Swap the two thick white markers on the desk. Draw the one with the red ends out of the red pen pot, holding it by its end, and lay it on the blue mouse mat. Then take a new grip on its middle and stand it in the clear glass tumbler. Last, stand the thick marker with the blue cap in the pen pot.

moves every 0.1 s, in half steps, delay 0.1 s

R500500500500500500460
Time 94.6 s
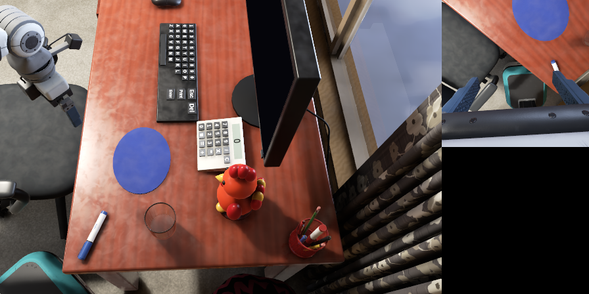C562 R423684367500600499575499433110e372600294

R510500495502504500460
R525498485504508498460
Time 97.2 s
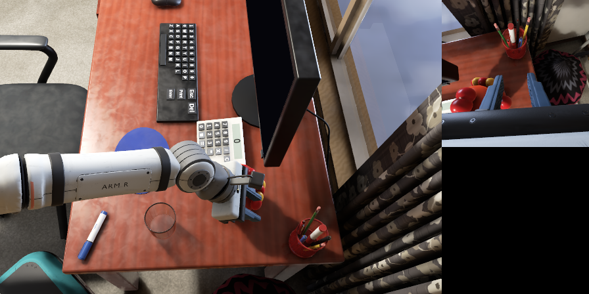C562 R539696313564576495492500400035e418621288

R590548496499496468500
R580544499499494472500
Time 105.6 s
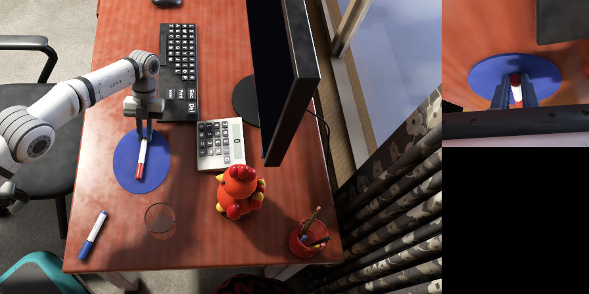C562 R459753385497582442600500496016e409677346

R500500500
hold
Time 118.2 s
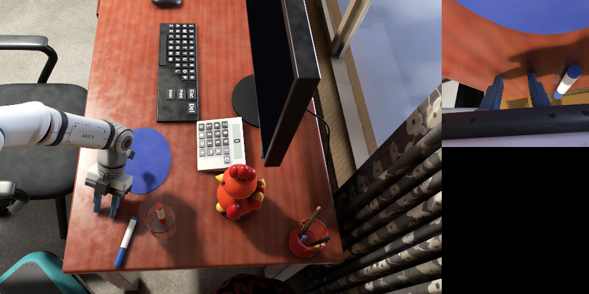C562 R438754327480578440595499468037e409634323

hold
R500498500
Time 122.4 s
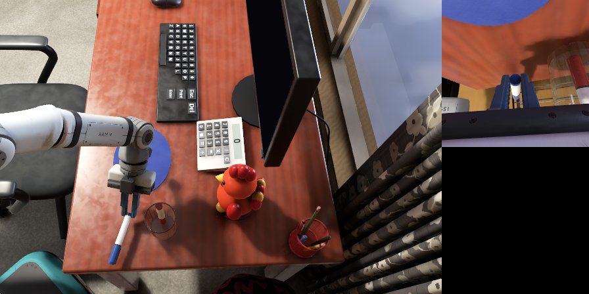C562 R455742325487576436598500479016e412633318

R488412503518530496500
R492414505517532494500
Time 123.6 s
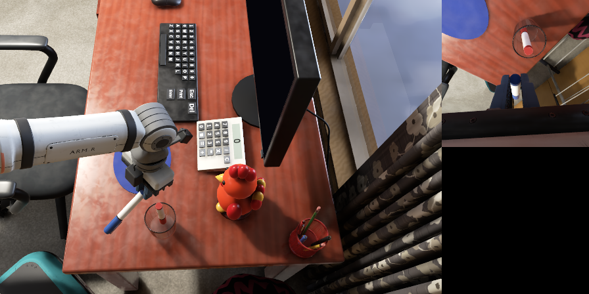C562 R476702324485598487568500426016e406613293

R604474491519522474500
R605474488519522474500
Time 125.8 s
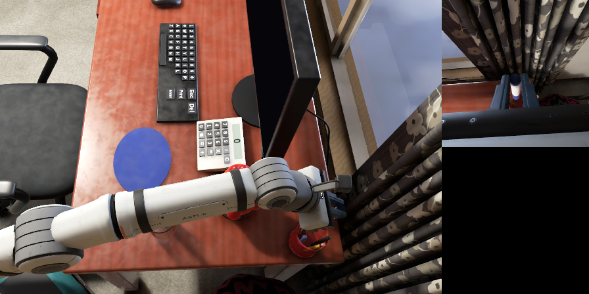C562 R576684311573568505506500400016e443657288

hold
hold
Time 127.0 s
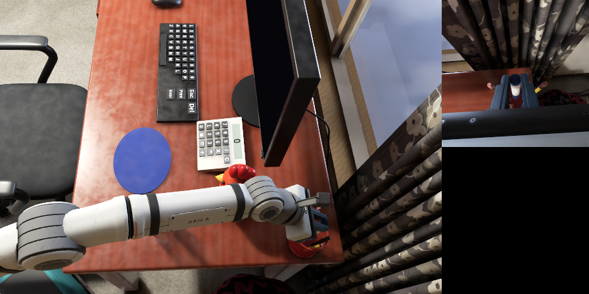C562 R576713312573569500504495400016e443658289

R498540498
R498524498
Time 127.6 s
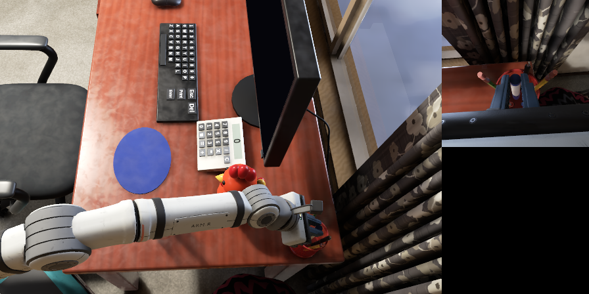C562 R575723312573569500505495400016e444662289

hold
hold
R500502500
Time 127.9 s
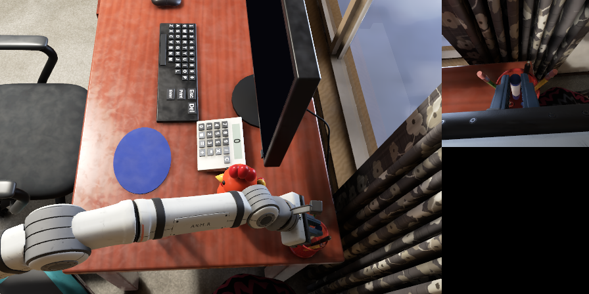C562 R575723312573569500505495400016e444662289

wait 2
R500502500500500500510
R500502500500500500508
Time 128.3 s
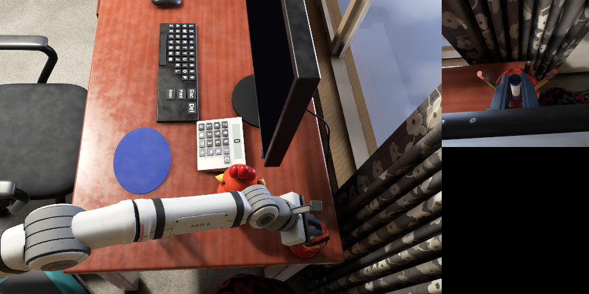C562 R575723312573569500505495400017e444662289

hold
hold
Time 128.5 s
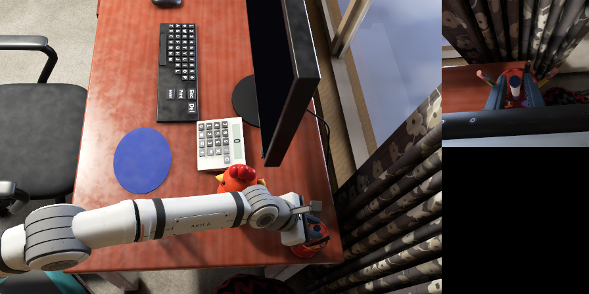C562 R575723312573569500505495400024e444662289

R498496500
R486486500
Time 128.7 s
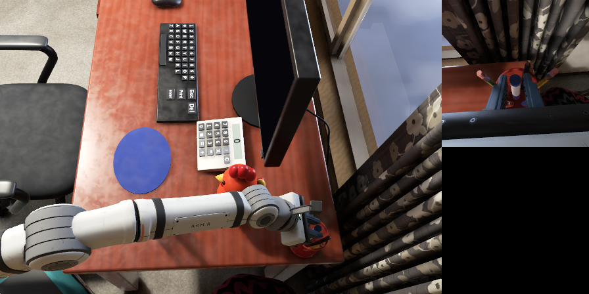C562 R575723312573569500505495400024e444662289

R472470499
R456452499
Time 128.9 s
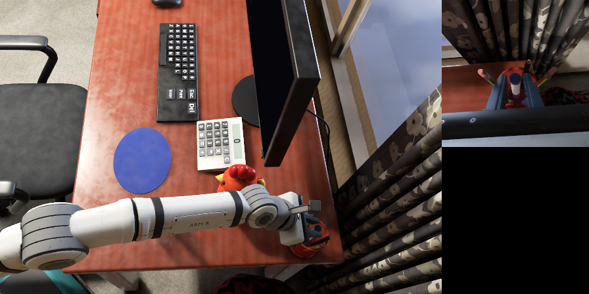C562 R573720312573568500505495400024e442656289

R448440500
R448428500
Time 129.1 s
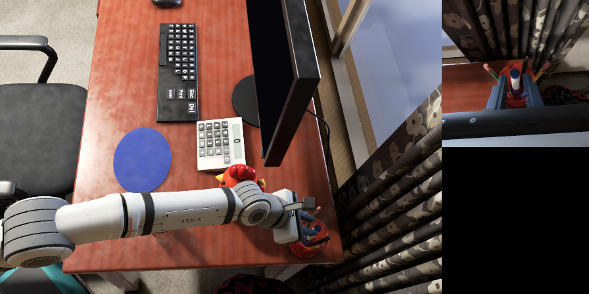C562 R567714312573568500505495400024e438647289

R452416501500500500540
R462414500500500500540
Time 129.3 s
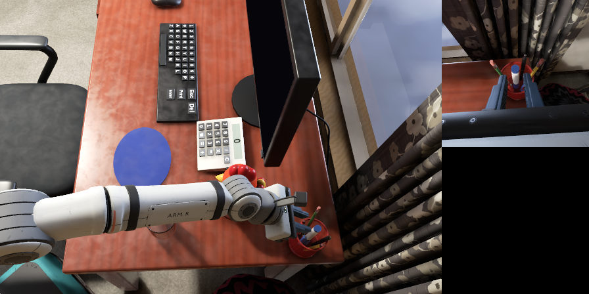C562 R562706311573568500505495400024e433639288

R468416501500500500540
R478434500500500502540
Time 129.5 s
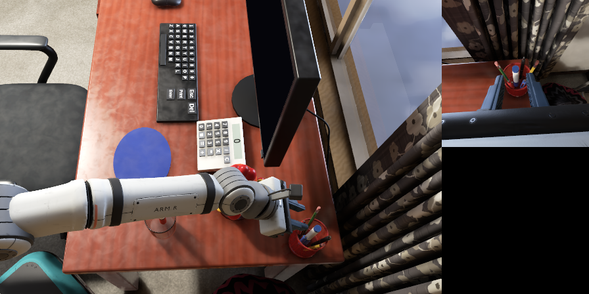C562 R559697312573568500505495400042e429633287

R484452500500500502539
R494476499
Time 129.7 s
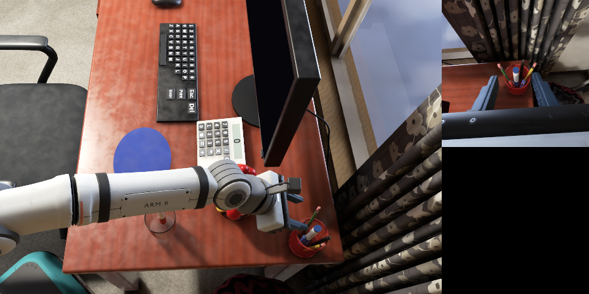C562 R558693312573568500505495400055e428631287

hold
hold
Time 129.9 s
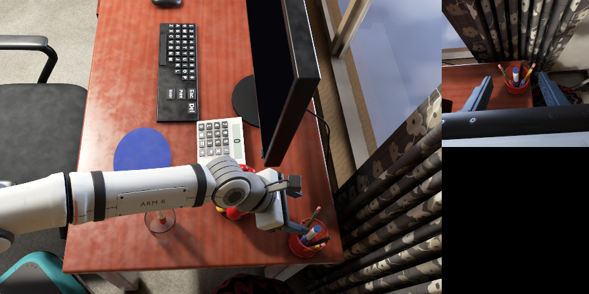C562 R557691312573569500505495400078e427630287

hold
hold
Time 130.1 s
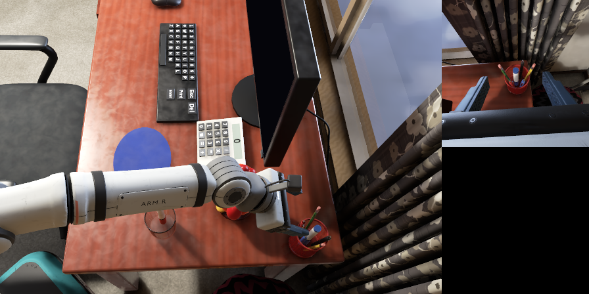C562 R557691312573569500505495400081e427630287

hold
hold
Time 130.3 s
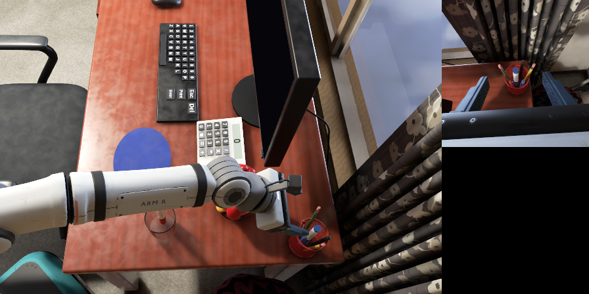C562 R557691312573569500505495400081e427630287

hold
hold
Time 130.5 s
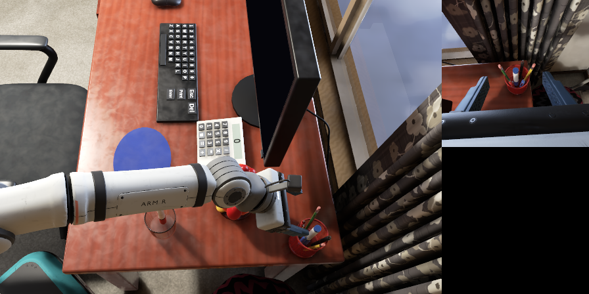C562 R557691312573569500505495400081e427630287

hold
hold
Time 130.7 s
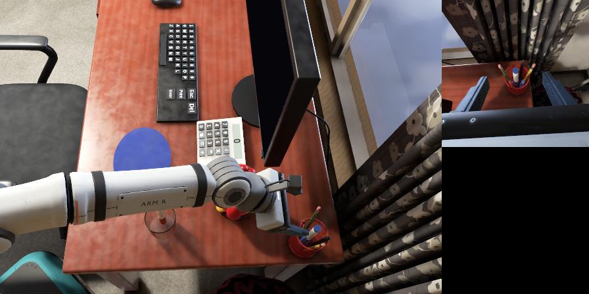C562 R557691311573569500505495400081e427630287

done
